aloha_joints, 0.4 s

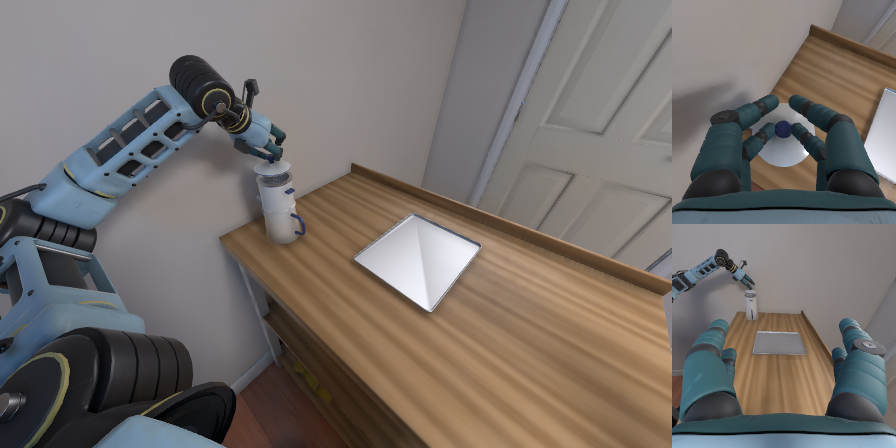R joints 56 47 8 77 -60 97 -136, 498 -323 362, 29 95 -7, 95 -28 11, 112, tips 19 -66 131, 19 66 131, -19 66 131, -19 -66 131. L joints 114 91 -83 111 -109 81 -54, 499 493 260, 70 25 -67, 33 -94 0, 9, tips 19 12 131, 19 -13 131, -19 -16 133, -19 15 133. Torso joints 635. Base. Head 34 38. Camera 124 49 468, 65 44 -62, 56 -83 0
[1.998, 1.594, -1.454, 1.930, -1.898, 1.413, -0.944, 0.08, 0.019, 0.012, 0.131, 0.019, -0.013, 0.131, -0.019, -0.016, 0.133, -0.019, 0.015, 0.133, 0.970, 0.817, 0.134, 1.347, -1.053, 1.692, -2.381, 1.00, 0.019, -0.066, 0.131, 0.019, 0.066, 0.131, -0.019, 0.066, 0.131, -0.019, -0.066, 0.131, 0.635, 0.000, 0.000, 0.000, 0.597, 0.663]

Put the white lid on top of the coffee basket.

[1.972, 1.628, -1.470, 1.966, -1.908, 1.371, -0.923, 0.08, 0.019, 0.012, 0.131, 0.019, -0.013, 0.131, -0.019, 0.003, 0.126, -0.019, -0.002, 0.126, 0.970, 0.817, 0.134, 1.347, -1.053, 1.692, -2.381, 1.00, 0.019, -0.066, 0.131, 0.019, 0.066, 0.131, -0.019, 0.066, 0.131, -0.019, -0.066, 0.131, 0.635, 0.000, 0.000, 0.000, 0.596, 0.662]
